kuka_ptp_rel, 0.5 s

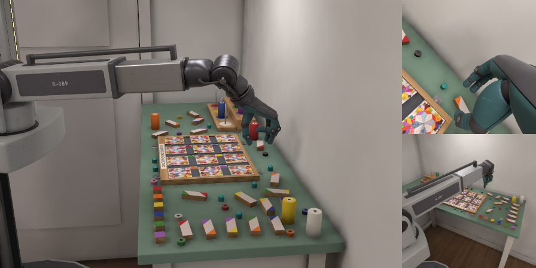R joints 2 96 158 20 -64 -34, 774 39 112, 0 0 -100, 88 47 0, 42, tips 15 19 122, 24 76 123, 6 76 123, -9 32 78, -18 32 70. Torso joints 550. Base. Camera 814 -1173 557, -16 93 -34, 99 17 0

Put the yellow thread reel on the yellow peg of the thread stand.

PTP_REL {A1 9.41, A2 -0.65, A3 53.6, A4 5.46, A5 -3.38, A6 -10.85}
GRIP(42.0)
